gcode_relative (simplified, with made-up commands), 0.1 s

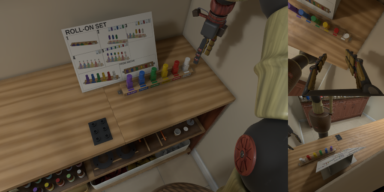R 699 112 219, 1 1 -100, 95 -31 0, 70. Base. Camera 11 172 796, 55 14 -82, 33 -94 6

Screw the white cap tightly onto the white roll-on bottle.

G91 G1 X-0.1 Y0.0 Z-0.4
